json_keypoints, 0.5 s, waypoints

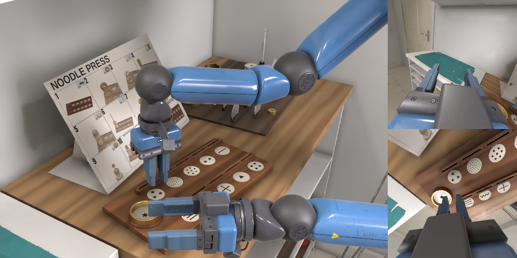R 596 98 101, 0 0 -100, -75 -66 0, 19. L 533 337 191, 96 26 0, 26 -97 0, 63. Base. Camera 384 842 670, 15 -85 -50, -98 -18 1
{"right": {"points": [595.9, 97.5, 220.6, 611.2, 110.6, 100.7, 581.7, 84.6, 100.6]}, "left": {"points": [416.8, 305.8, 190.5, 543.5, 297.2, 190.9, 521.8, 377.2, 190.8]}, "base": [0.0, 0.0, 0.000]}

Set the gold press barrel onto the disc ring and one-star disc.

{"right": {"points": [589.6, -39.8, 229.5, 595.8, -15.2, 109.7, 586.7, -63.7, 109.4]}, "left": {"points": [417.0, 304.7, 190.9, 543.7, 296.2, 191.3, 521.9, 376.2, 191.4]}, "base": [-0.1, -0.1, 0.000]}
